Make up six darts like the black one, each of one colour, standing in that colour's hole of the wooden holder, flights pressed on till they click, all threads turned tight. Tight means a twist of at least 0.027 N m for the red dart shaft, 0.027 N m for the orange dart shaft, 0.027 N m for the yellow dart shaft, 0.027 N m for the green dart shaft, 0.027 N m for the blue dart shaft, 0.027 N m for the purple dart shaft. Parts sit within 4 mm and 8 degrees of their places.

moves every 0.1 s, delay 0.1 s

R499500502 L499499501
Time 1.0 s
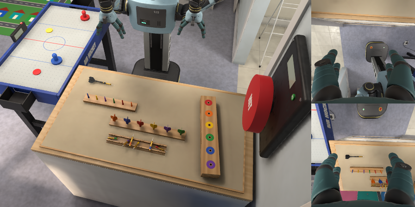C554 R444707521500600500598500480112t519434631i519566631m481566631r481434631e429688587 L551711526500600500402500520112t519566631i519434631m481434631r481566631e593687583

R499498502 L500498501
R499493502e501494499 L500493501e499493499
R500486501e501487499 L500486502e500486499
R500478501e500479499 L499478502e500478499
R500472502e503476497 L499471502e498474499
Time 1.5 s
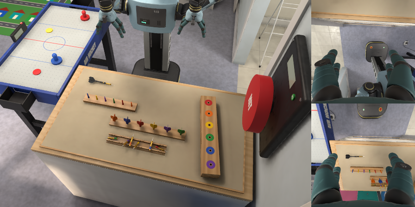C554 R444705521500600500598500480112t519434631i519566631m481566631r481434631e429687587 L551709526500600500402500520112t519566631i519434631m481434631r481566631e593685583

R499468502e509474498 L499467501e496472498
R499469501e508474498 L499469501e497473499
R499470501e507473499 L500470501e498472499
R500472501e503474499 L500472501e499473499
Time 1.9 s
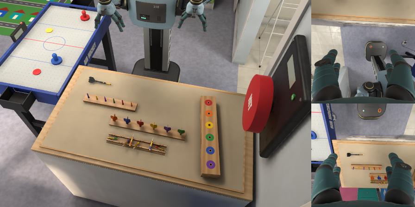C554 R444693521500600500598500480112t519434631i519566631m481566631r481434631e431675586 L551698526500600500402500520112t519566631i519434631m481434631r481566631e592673582

R500473502e502474499 L500472501e499473499
R499473502e501475499 L499473502e499474499
R499474502e500475499 L499473502e499474499
R499474502e499475498 L499474502e500474499
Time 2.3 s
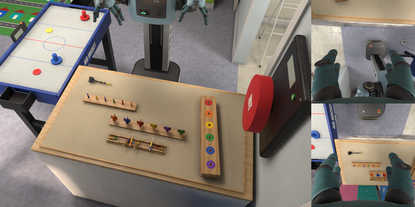C554 R444685521500600500598500480112t519434631i519566631m481566631r481434631e431668586 L551689526500600500402500520112t519566631i519434631m481434631r481566631e592666582

R500474502e499475498 L499474501e500474499
R499473501e500475498 L499473501e499473499
R499473501e500474498 L500473501e499473499
R499474501e497475498 L500474502e500473499
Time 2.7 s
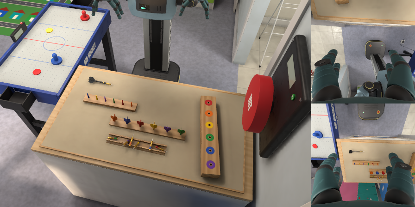C554 R444676521500600500598500480112t519434631i519566631m481566631r481434631e431659586 L551680526500600500402500520112t519566631i519434631m481434631r481566631e592657582

R500479502e492474500 L500478502e502474500
R500485502e492480500 L499484502e502481499
Re496490500 Le500489499
R499497502 L499497501
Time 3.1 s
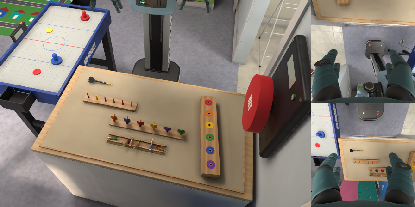C554 R444668521500600500598500480112t519434631i519566631m481566631r481434631e429650587 L551673526500600500402500520112t519566631i519434631m481434631r481566631e593648583

hold
hold
hold
hold
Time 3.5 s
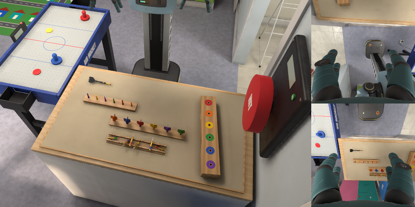C554 R444668521500600500598500480112t519434631i519566631m481566631r481434631e429650587 L551672526500600500402500520112t519566631i519434631m481434631r481566631e593648583

B503500504
B509500514
B517500528
B525500541
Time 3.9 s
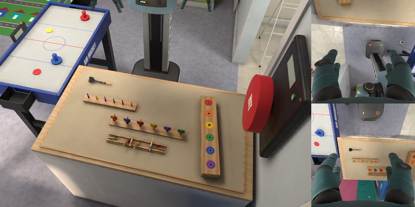C554 R447667518500600500598500483112t519434631i519566631m481566631r481434631e429650584 L553672526500600500402500517112t519566631i519434631m481434631r481566631e593648583

B532501552
B538501562
B543501570
B546502575
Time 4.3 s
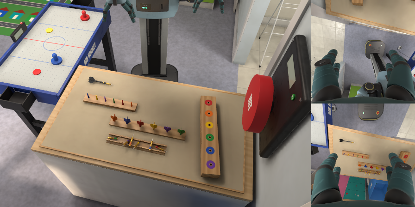C554 R465668496500600500600500499112t519434631i519566631m481566631r481434631e436650561 L568672521500600500400500501112t519566631i519434631m481434631r481566631e598648584

B547502577
B547502577
B546502575
B543502570
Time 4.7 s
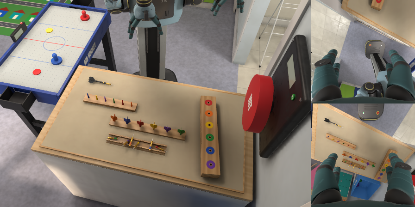C554 R495668471500600500598500521112t519434631i519566631m481566631r481434631e452650529 L591672519500600500402500479112t519566631i519434631m481434631r481566631e606648587

B539501563
B533501553
B526501543
B519500530
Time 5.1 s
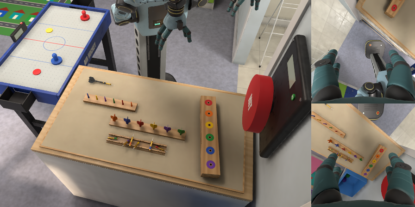C554 R523668457500600500592500538112t519434631i519566631m481566631r481434631e471649505 L609672521500600500408500462112t519566631i519434631m481434631r481566631e611648591

B511500517
hold
hold
hold
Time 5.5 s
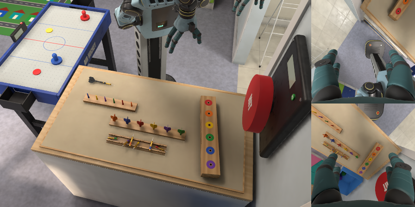C554 R530668455500600500591500542112t519434631i519566631m481566631r481434631e478649499 L613672522500600500409500458112t519566631i519434631m481434631r481566631e613648593

hold
hold
hold
hold
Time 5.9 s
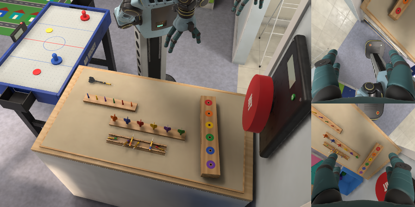C554 R530668455500600500591500542112t519434631i519566631m481566631r481434631e479650499 L613672522500600500409500458112t519566631i519434631m481434631r481566631e613648593

hold
R494507497499494500500t500504500i500496500m500496500r500504500
R490518490498487500500t500512500i500488500m500488500r500512500
R483534479495476500500t500512500
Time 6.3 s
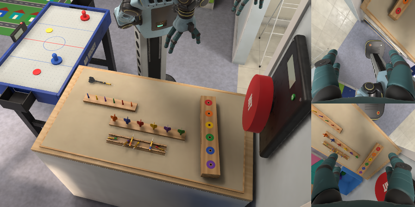C554 R529669455500600500589501545111t519436631i519564631m481564631r481436631e478649498 L613672522500600500409500458112t519566631i519434631m481434631r481566631e613648593

R476547470493467500500t500511500i500489500m500489500r500511500
R471557463492459501500t500511499i500490499m500490499r500510499
R469562460491455502500t500511500i500489500m500489500r500511500
R470565458490453504500t500511500i500489500m500489500r500511500
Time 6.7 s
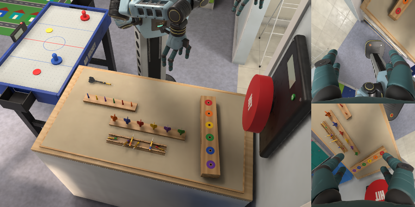C554 R522685444500600492565506576082t519452631i519550631m481550631r481450631e464652493 L613672522500600500409500458112t519566631i519434631m481434631r481566631e613648593

R472565457490453505500t500512500i500488500m500488500r500512500
R473565456490453507500t500512500i500489500m500489500r500511500
R474564456490453508500t500512500i500489500m500489500r500511500e478528485
R474564456489453509500t500512500i500488500m500488500r500512500e482527487
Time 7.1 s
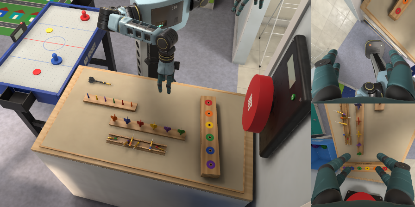C554 R512708428501598482514518597055t519466631i519537631m481537631r481463631e452661486 L612672522500600500409500458112t519566631i519434631m481434631r481566631e613648593

R475563456489453510500t500512500i500488500m500488500r500512500
R476563456488453511500t500512500i500488500m500488500r500512500e487535486
R477563456488454513500t500505500i500488500m500488500r500512500e491538486
R478563457488455514500t500504500i500494500m500494500r500506500
